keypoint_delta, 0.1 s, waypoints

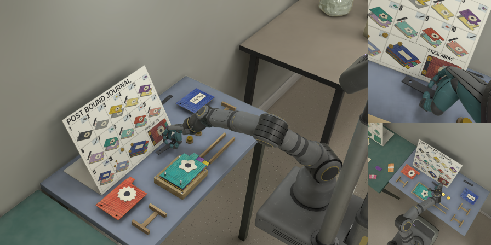R -15 1240 1331, -31 91 -28, -68 0 74, 6, tips 15 25 90, 15 51 92, 5 38 53. Base. Camera 1264, 2 64 76, 100 -4 0

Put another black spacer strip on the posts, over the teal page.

R492477496514500492517500477t500504498i501495497m500500501 B500499500
